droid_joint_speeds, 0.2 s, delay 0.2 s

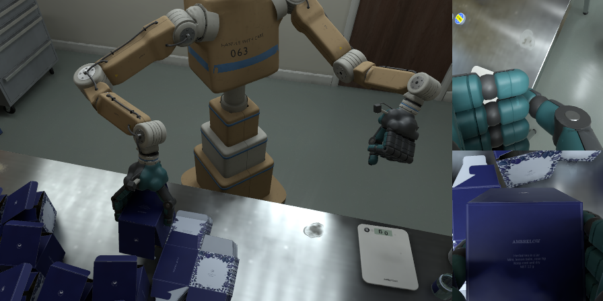R joints -4 75 108 50 -80 156, 443 -608 168, 28 -32 -90, -74 -68 1, 117, tips 0 -76 180, 43 67 183, 14 67 183, -14 67 183, -43 67 183. L joints 55 19 61 56 -100 -7, 689 118 239, 10 -59 -80, -89 31 -34, 0, tips 0 0 181, 43 -9 145, 14 -9 145, -14 -9 145, -43 -9 145. Torso joints 530. Camera 1140 -732 1125, -60 36 -72, 52 85 0

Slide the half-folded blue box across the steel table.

[-0.10, 0.23, 0.27, 0.30, 0.64, -0.60, 0.34, 0.000, 0.000, 0.000, 0.000, 0.000, 0.000, 0.000, 0.000, 0.000, 0.000, 0.000, 0.000, 0.000, 0.000, 0.000, 0.04, -0.04, -0.10, 0.15, 0.02, -0.60, 1.00, 0.000, 0.000, 0.000, 0.000, 0.000, 0.000, 0.000, 0.000, 0.000, 0.000, 0.000, 0.000, 0.000, 0.000, 0.000, 0.000]
